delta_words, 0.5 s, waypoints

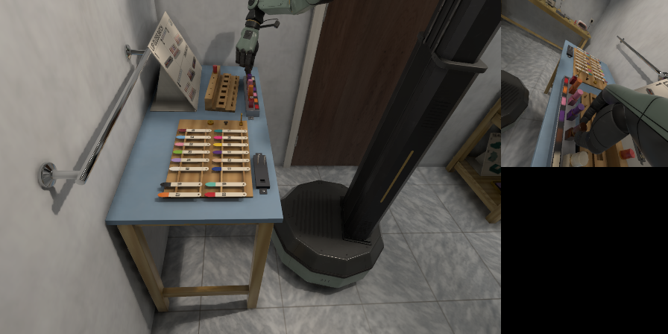R 26 552 1209, 0 100 0, -37 0 -93, 7, tips 20 37 149, 21 74 150, 8 53 89, -13 49 80. Base. Camera 1415, 4 69 72, 100 -6 0

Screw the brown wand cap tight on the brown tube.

R right 1 down 1 cw 40 close 7t501513497i502488496m500500492r500500494 B500500500
